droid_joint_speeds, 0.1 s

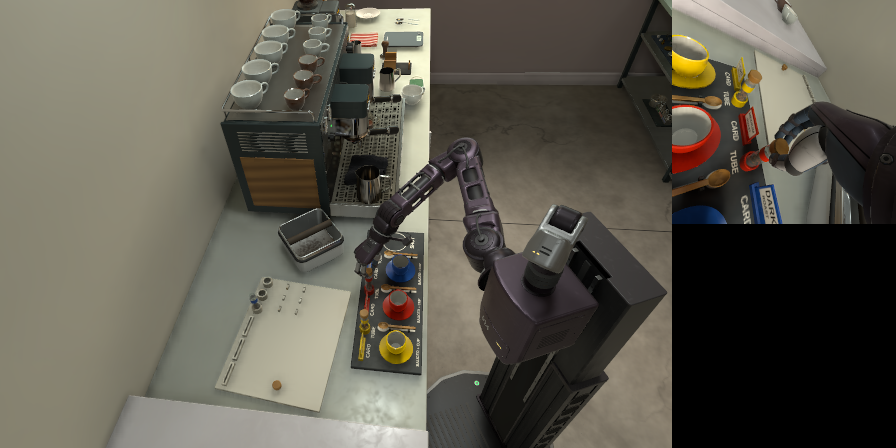R joints 68 114 -88 132 85 -32 -2, 309 -359 84, 2 0 -100, 94 35 2, 18, tips 13 24 104, 20 54 105, 6 55 105, -9 36 47, -18 35 43. Torso joints 693. Base. Camera 550 422 1208, -13 -66 -74, -96 28 -8

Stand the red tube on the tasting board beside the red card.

[-0.05, -0.10, -0.14, -0.07, -0.18, 0.14, 0.09, 0.95, 0.000, 0.000, 0.000, 0.000, 0.000, 0.000, 0.000, 0.000, 0.000, 0.000, 0.000, 0.000, 0.000, 0.000, 0.000, 0.000, 0.000, 0.000, 0.00]
